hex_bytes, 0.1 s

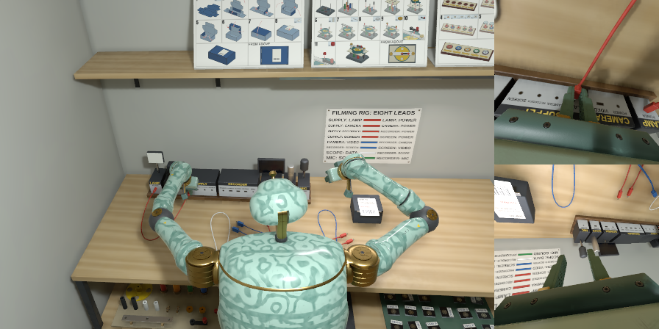R 293 992 1330, -20 72 67, -95 1 -30, 40. L -324 1196 1532, 0 90 44, -99 -6 12, 11. Base. Camera 1262, -3 57 82, 100 4 0

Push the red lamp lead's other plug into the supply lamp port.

800800800800800800A307E27FC80C800800800FFF800800800
